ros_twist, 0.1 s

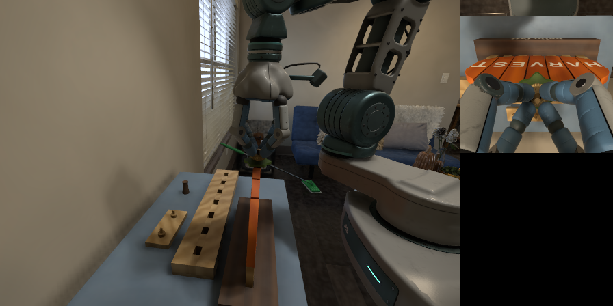R 357 -56 265, 0 0 -100, 74 67 0, 14, tips 0 -16 155, 18 0 156, 0 17 155, -15 0 154. Base. Camera 374 371 405, 9 -94 -34, -100 -10 1

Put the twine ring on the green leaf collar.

twist: {linear: {x: -0.001, y: 0.000, z: -0.009}, angular: {x: 0.00, y: 0.00, z: 0.00}}
gripper: {position: 0.000}
thumb: {thumb_x: 0.000, thumb_y: -0.030, thumb_z: 0.015}
index: {index_x: 0.045, index_y: 0.000, index_z: 0.030}
middle: {middle_x: 0.000, middle_y: 0.035, middle_z: 0.020}
ring: {ring_x: -0.035, ring_y: 0.000, ring_z: 0.020}
cmd_vel: {linear: {x: 0.000, y: 0.000}, angular: {z: 0.00}}
